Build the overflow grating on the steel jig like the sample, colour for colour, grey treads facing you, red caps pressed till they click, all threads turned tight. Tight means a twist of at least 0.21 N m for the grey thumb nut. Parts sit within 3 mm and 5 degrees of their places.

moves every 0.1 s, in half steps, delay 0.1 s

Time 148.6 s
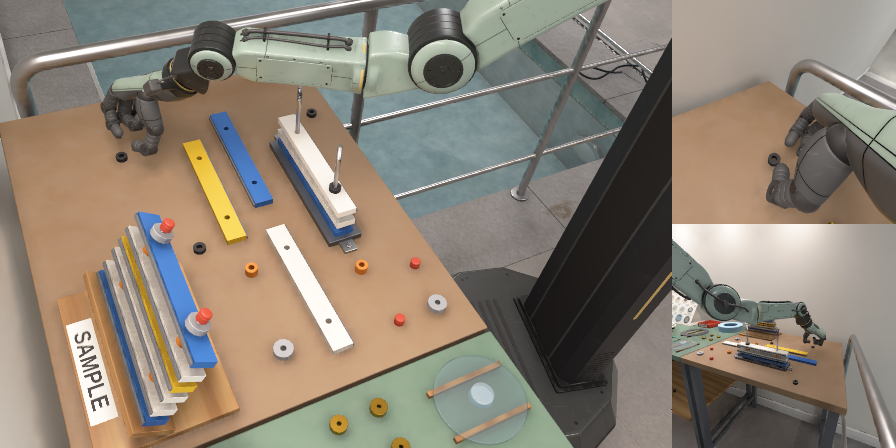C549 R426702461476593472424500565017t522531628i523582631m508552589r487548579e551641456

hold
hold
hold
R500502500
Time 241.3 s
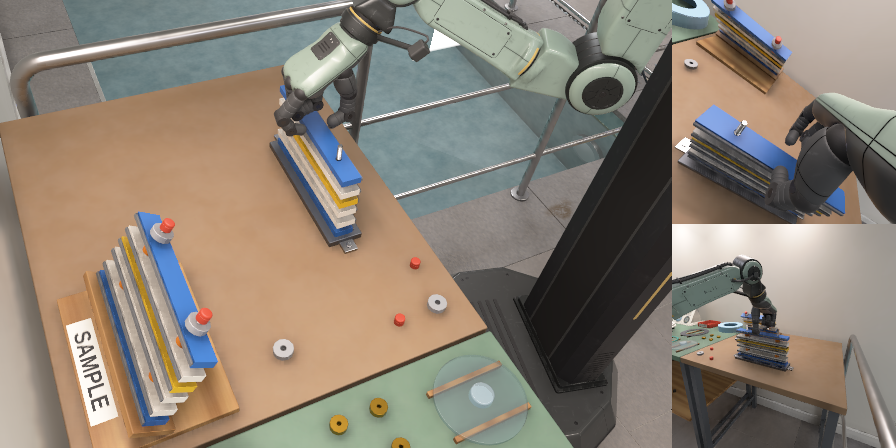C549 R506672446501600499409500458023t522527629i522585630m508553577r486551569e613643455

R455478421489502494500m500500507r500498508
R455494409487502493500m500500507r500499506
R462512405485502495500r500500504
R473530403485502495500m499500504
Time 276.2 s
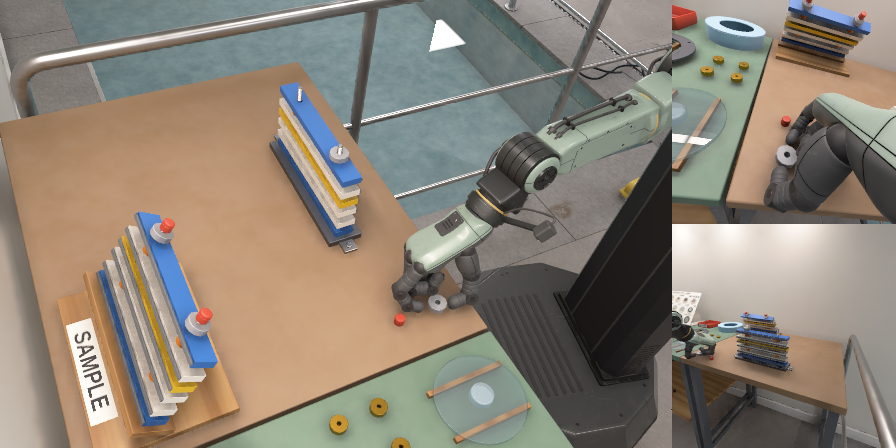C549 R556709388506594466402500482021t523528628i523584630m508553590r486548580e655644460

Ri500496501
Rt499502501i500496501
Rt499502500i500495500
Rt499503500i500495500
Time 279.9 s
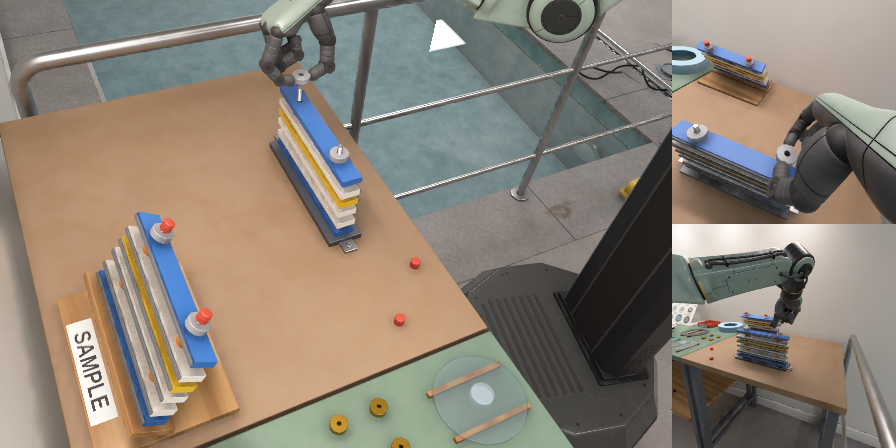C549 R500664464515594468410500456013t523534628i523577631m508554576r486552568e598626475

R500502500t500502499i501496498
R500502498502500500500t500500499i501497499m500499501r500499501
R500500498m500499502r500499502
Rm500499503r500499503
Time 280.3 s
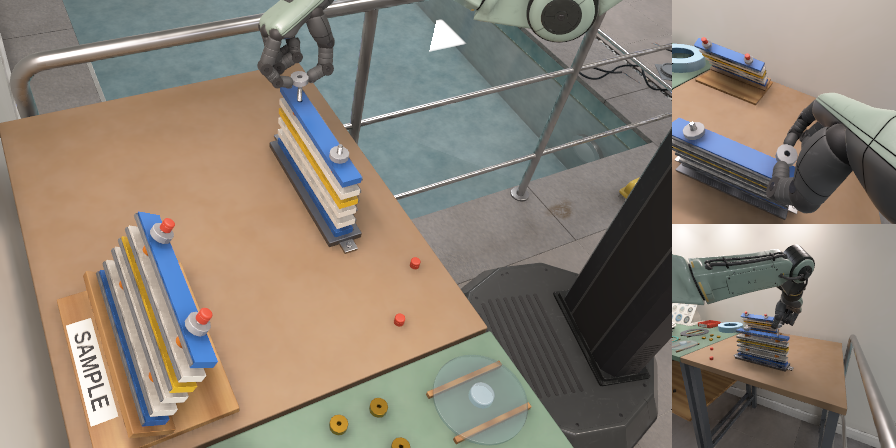C549 R499665464515594469410500457013t523534629i524577631m508554576r486552568e598626475

Rt500501500r500499502
hold
hold
R502502500m500500501r500500501
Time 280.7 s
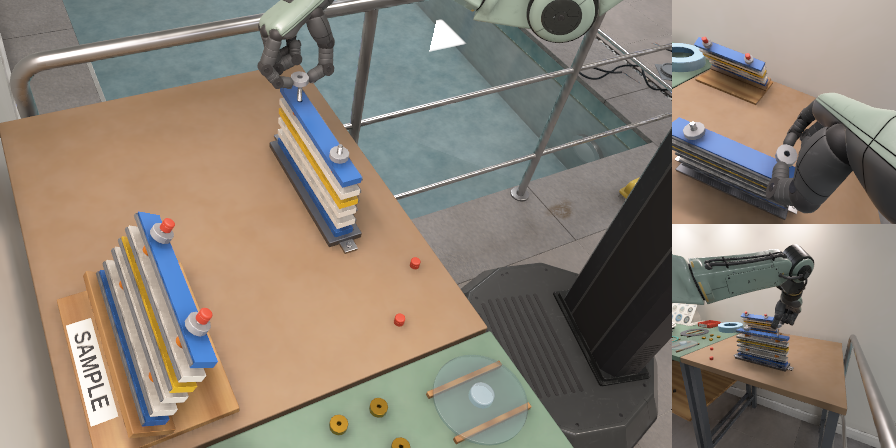C549 R499665464515594469410500457013t523533629i524577631m508553579r486550571e598626475

R502504500
R502508502
R502512500
R502516500
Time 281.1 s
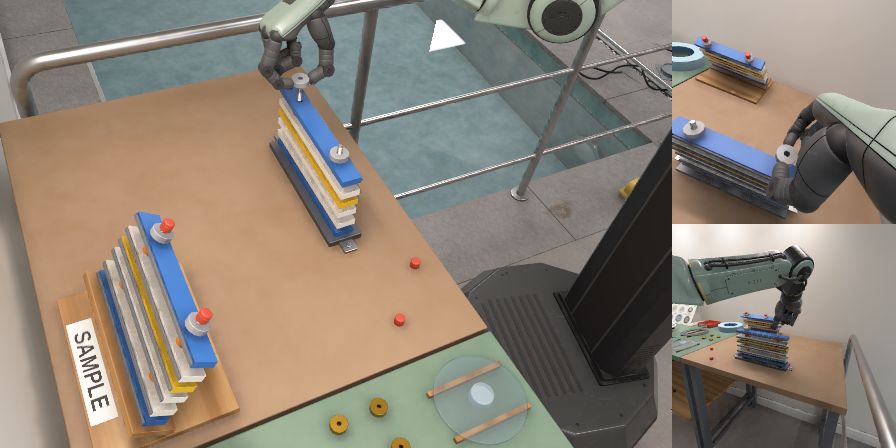C549 R500666464515594469410500457013t523533629i524577631m508553580r486550572e598626475

R502520500
R502524500500502500500
R500524500500508500500
R502516500500524500500
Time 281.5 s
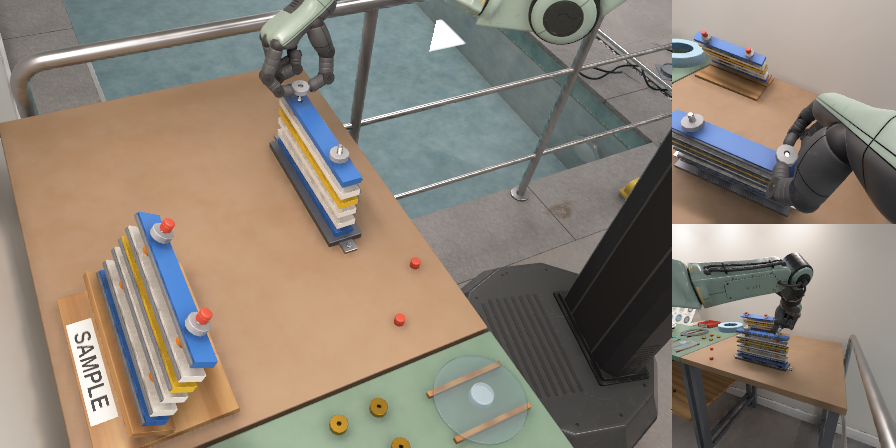C549 R500671464515594469410500457013t523533629i524577631m508553580r486550572e599626475

R502508500500542502500
R504504499500556502500
R504502499500562500500t500502499i500495498r500500499
R502502498502554500500t500503499m500500498r500500498
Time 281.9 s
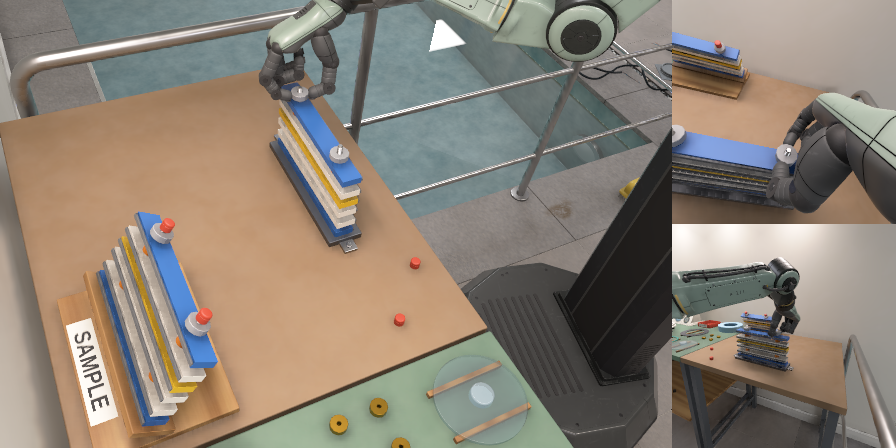C549 R500673464505594466401500485013t523533629i524577631m508553580r486550572e608632471

R502502498502540500500i501494498m500500497r500501497
R502500500500524500500t501504498i501493497m500501497
Rm500501498r500501498
Rt501503499i501494498
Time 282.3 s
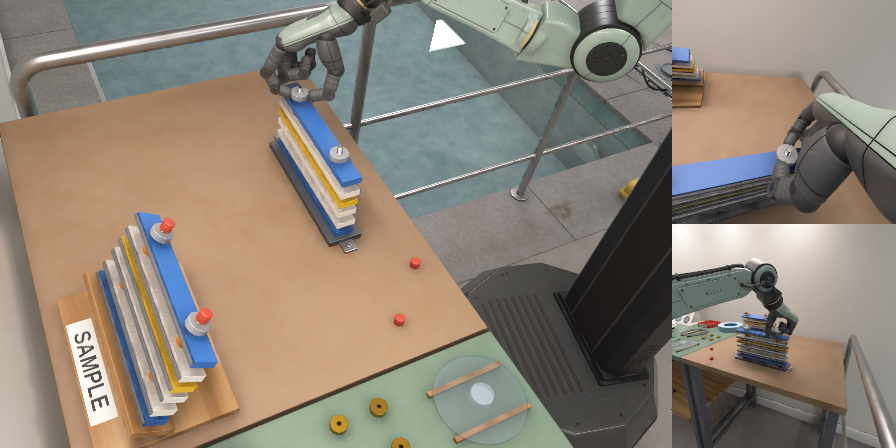C549 R500673464494594466401500516012t523534629i524577631m508553577r486551569e616636467

Rt500501500i500496499
Rt500500499i500497499m500500501r500500501
Rt500500499i500499500
R500500498i500500499m500499500r500500501
Rt500499500m500500499r500500499
R500498500i500501499r500500499
R500490500t500499500i500501500
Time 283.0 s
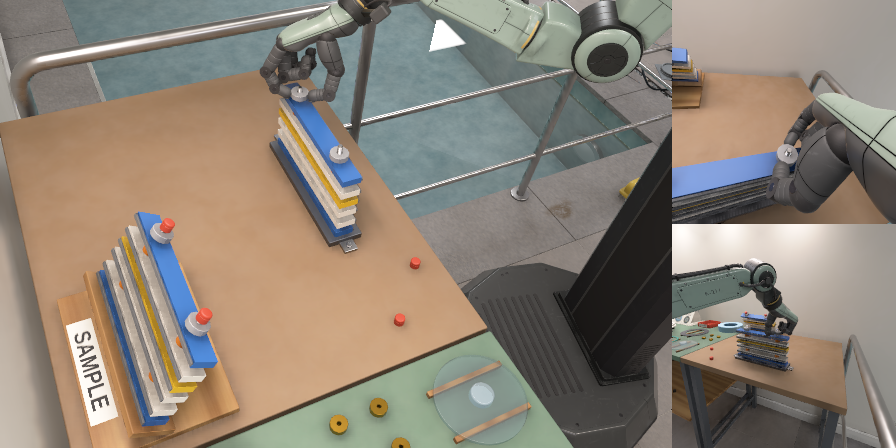C549 R500673464494594466401500516014t523533628i523578630m508554577r486552569e616636466

R502480500502500500500t500497500i499502500
R504476499507502506500t500494500i499507500m500499503r500499503
R507476495514504511500t500491502i499510500m500498508r500499506
R511488494523506515500t497490506i498511504m500498509r500499506
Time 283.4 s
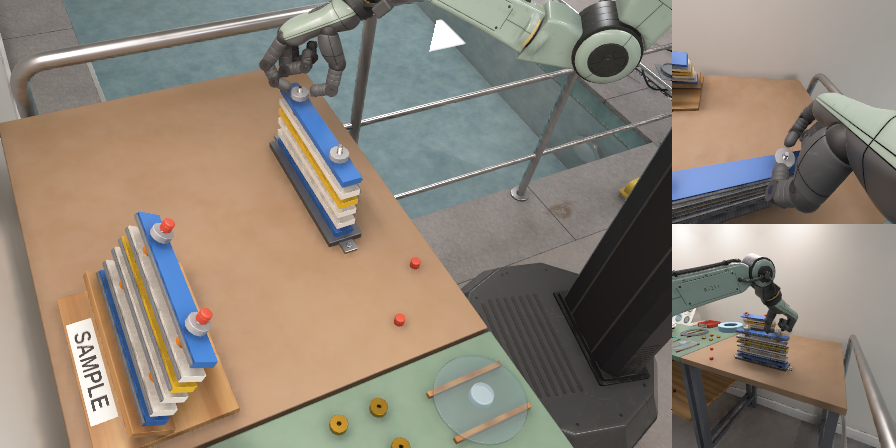C549 R500670464494594467401499517018t523531628i523580630m508554576r486551568e617637466

R513498495529506518500t495490511i497509509m500500507r500499506
R516506493531504521500t496490514i498506512m500500505r500499505
R515506495530504522500t499491513i499506514m500500504r500498505
R513510497527502520500t503493508i500509510
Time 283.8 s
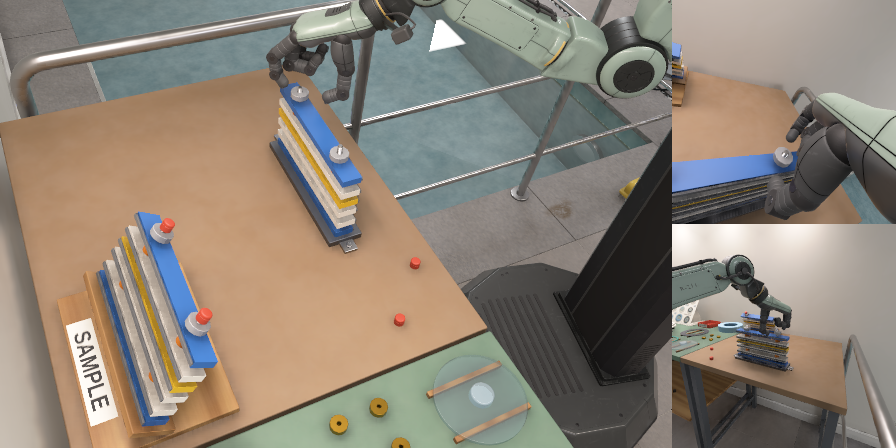C549 R502668464479597488404481519038t519516640i520595640m508552587r486549577e627640462

R511516496523502517500t503497504
R507516495514500511500
R502514498507500506500t500499501
R500508500
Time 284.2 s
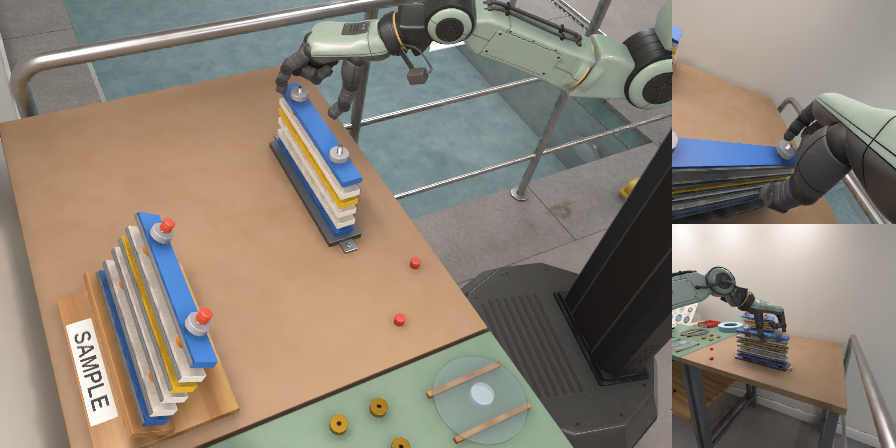C549 R504671464467594505407467516049t521510648i520604650m508552589r486548580e636642459

Rt498499500
hold
hold
R509500498
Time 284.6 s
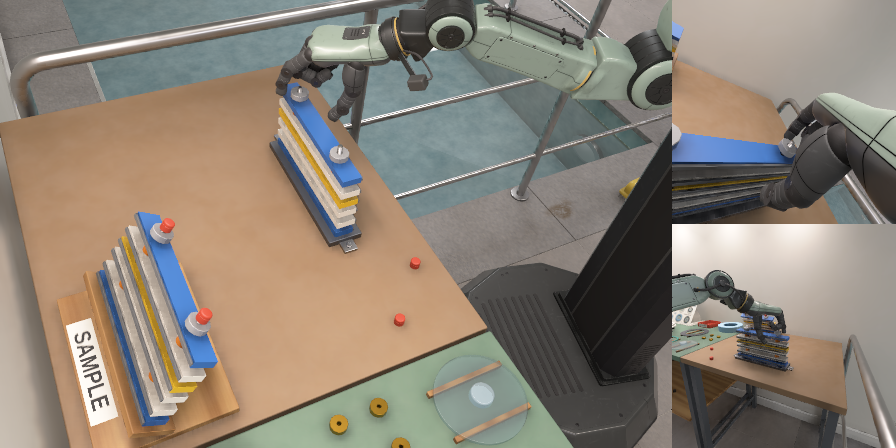C549 R504672464466594506407466515050t520509649i520604650m508552589r486548580e637642459

R518500500
R526500513
R529500526i500499500
R537500518
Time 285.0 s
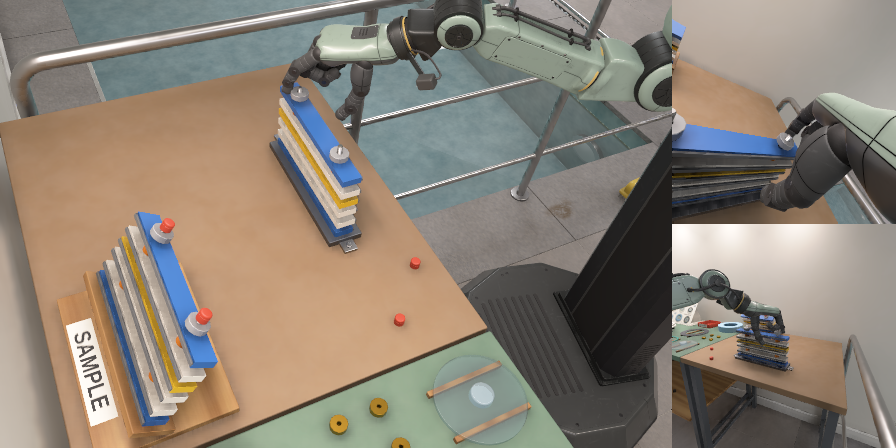C549 R508672465466594506407466515052t520509649i520609649m508552589r486548580e640643459

R545500499i499493501
R538500475i500491501
R523500458i502490501
R497502453i503493501
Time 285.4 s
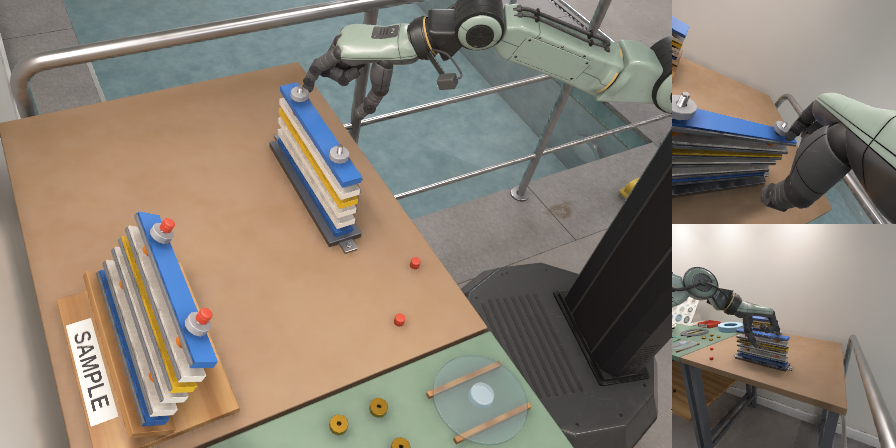C549 R516672465466594506408465517050t519509649i517604650m508552589r486548580e648644459

R473504452
R458502477i501503500
R456500503i500507500
R468498528i499506499
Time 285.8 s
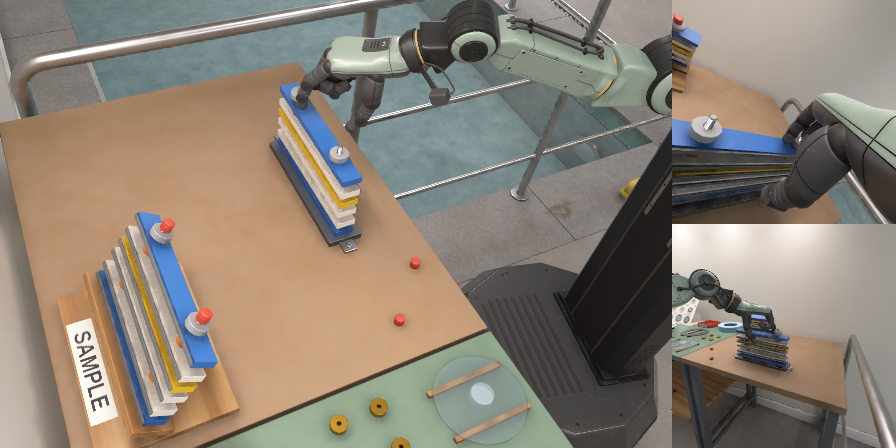C549 R511672457466594506407466516047t519509649i520597651m508552589r486548580e644643459

R484498540i499506499
R505498544i498505499
R525500540i498501500
R538500522i498497500
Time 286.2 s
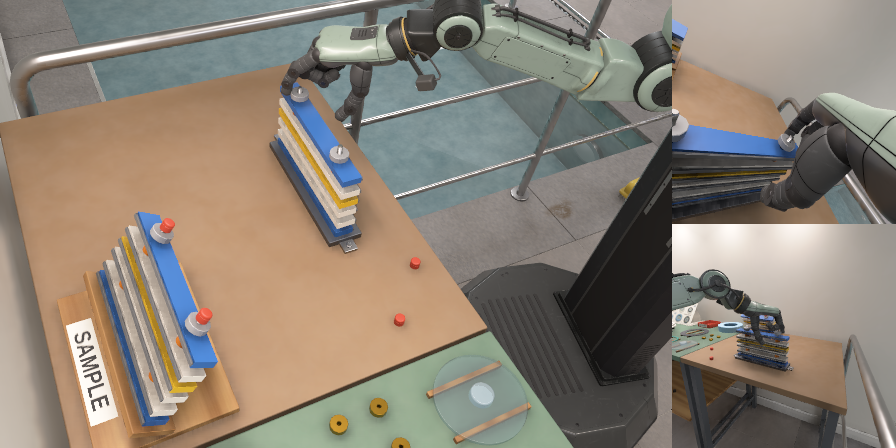C549 R508672465466594506407466515052t519509649i520609649m508552589r486548580e640643459

R545500499i499494500
R537502477i500493501
R522502460i502492501
R500502451i502493501
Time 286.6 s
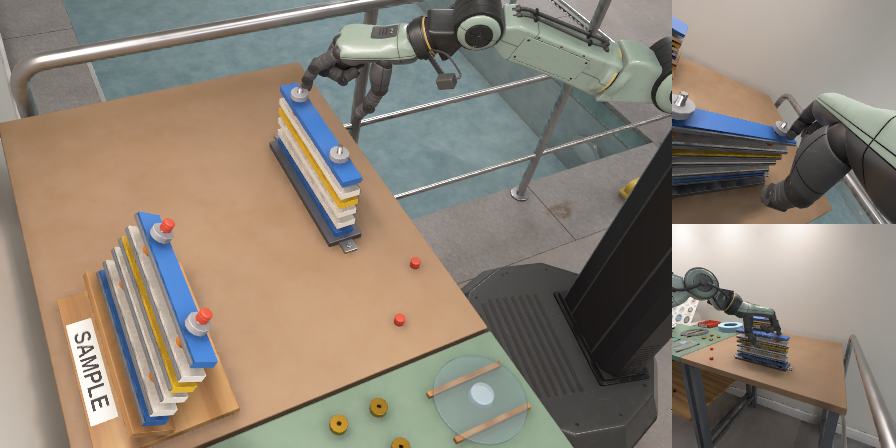C549 R516672466466594506408465517051t519509649i517606649m508552589r486548580e648644459

R476502448i503496500
R457506469i502502500
R453502499i501505500
R466500528i500505500
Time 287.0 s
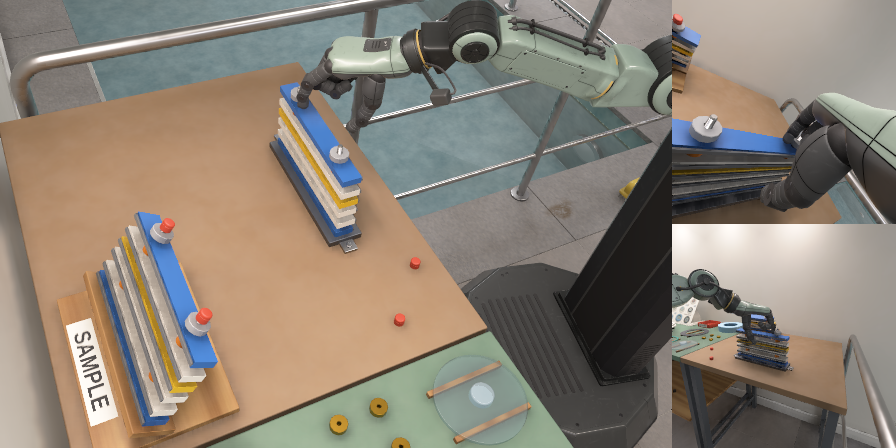C549 R510672457466594506407465516047t519509649i520599650m508552589r486548580e645643459

R483498541i500505500
R507498544i499504500
R525500536i498500500
R539502518
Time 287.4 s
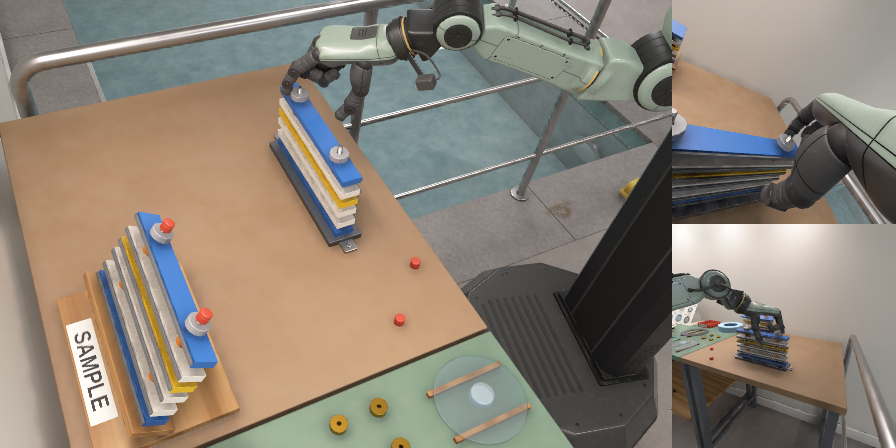C549 R508672465466594506407466515052t519509649i521608650m508552589r486548580e640643459

R545500501i498494500
R539500477i500491501
R524502460i502490501
R500502451i503491501
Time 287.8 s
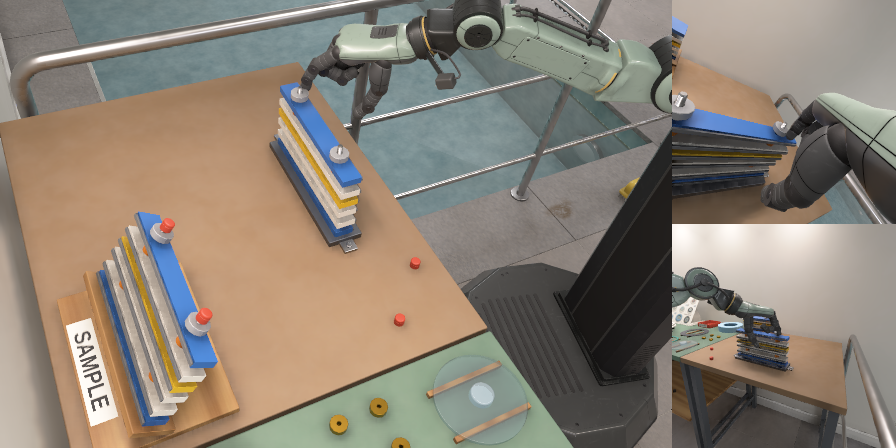C549 R515672466466594506408465517051t519509649i517606650m508552589r486548580e648644459

R476504448
R457508469i502502500
R455502499i501505500
R468498528i500506500
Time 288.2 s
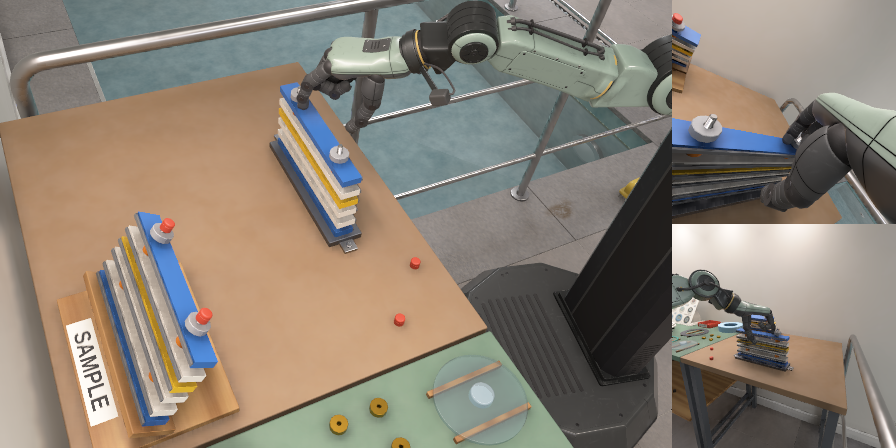C549 R510672457466594506407465516047t519509649i520597650m508552589r486548580e644643459

R482498539i500506500
R484500529i498505500
R483500513
R489500504i499500500
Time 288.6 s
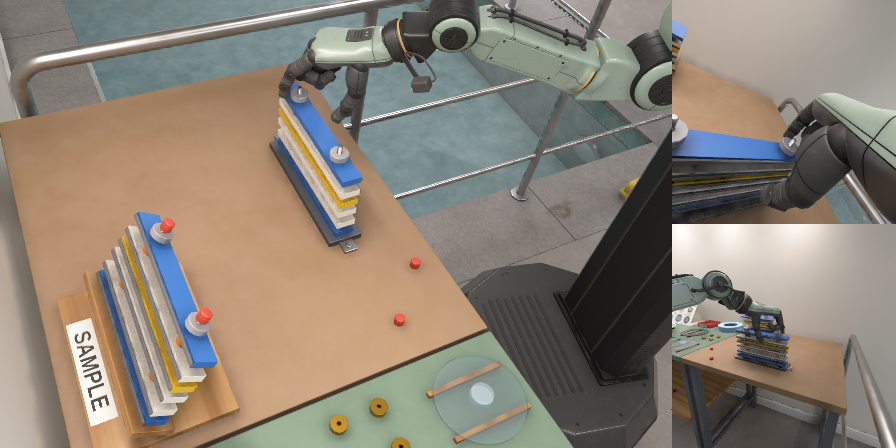C549 R505672464466594506407466515050t519509649i520605650m508552589r486548580e638643459

hold
R500500500i500499500
hold
hold
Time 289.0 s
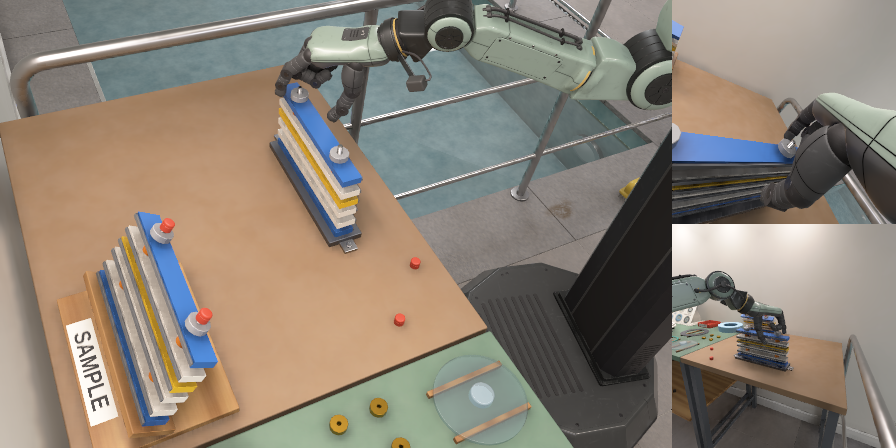C549 R504672464466594506407466515050t519509649i520604650m508552589r486548580e637642459

hold
R511500498
R520498500
R526500511
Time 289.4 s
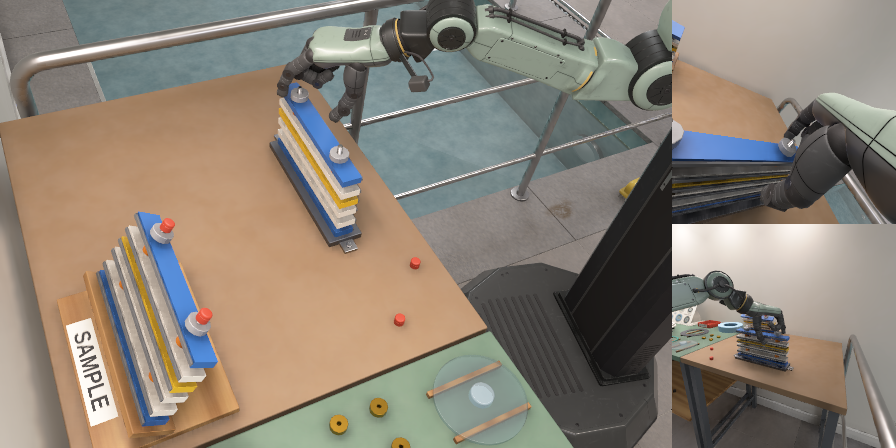C549 R505672464466594506407466515050t519509649i520604650m508552589r486548580e638643459

R530500524
R537500518i499496500
R543500501i500493500
R537500477i501491500
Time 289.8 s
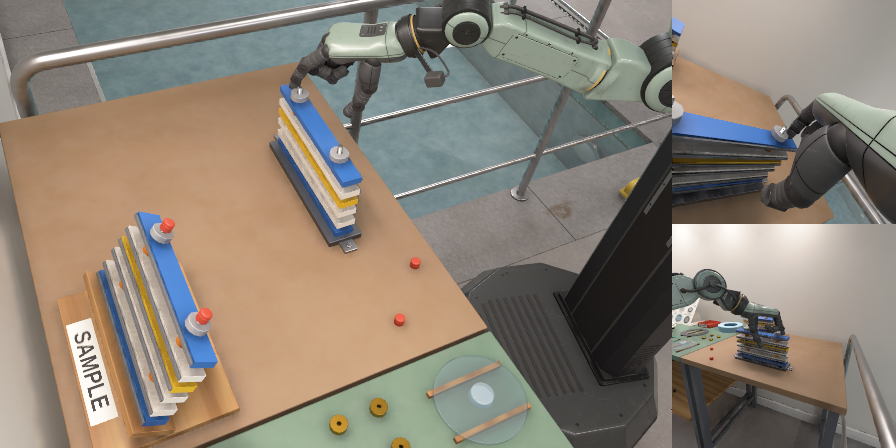C549 R512672467466594506407466516053t519509649i518610649m508552589r486548580e644643460

R523500458i502490501
R498502451i503493501
R473504452
R458504477i501502500
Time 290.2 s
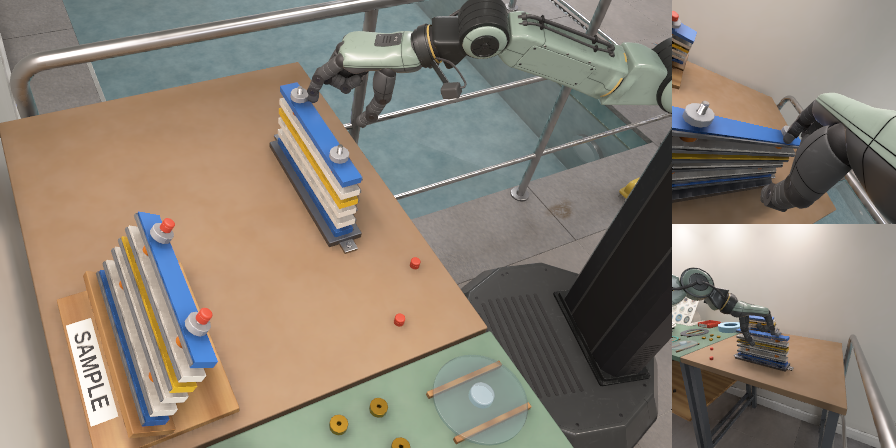C549 R515672460466594506408465516047t519509649i519597650m508552589r486548580e648644459

R456500503i501505500
R470498527i500506500
R484498540i499507500
R503498544i497506499
